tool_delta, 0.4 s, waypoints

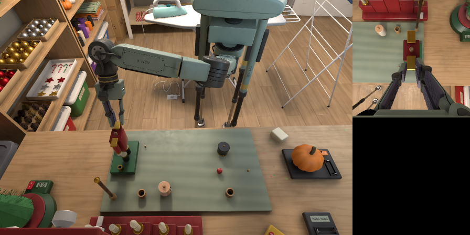R -242 569 444, 0 92 -39, -100 0 0, 21. Camera 1651, -3 78 62, 100 4 0

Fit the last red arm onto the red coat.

R497500507500500500489
